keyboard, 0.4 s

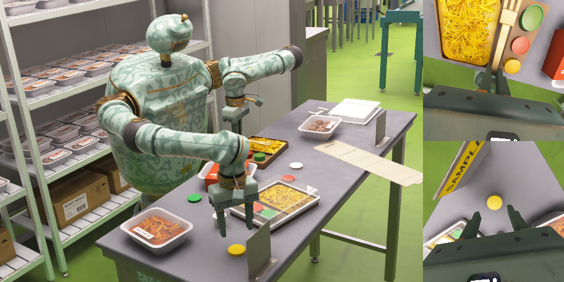R 4 651 1005, 0 100 0, -94 0 -34, 59. L 36 649 1579, -1 100 1, -53 1 -85, 11. Base. Camera 721, -3 38 92, 100 9 0

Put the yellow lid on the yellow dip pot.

R> a2 f40 L> a2 f26 s1 i2 j3 x3
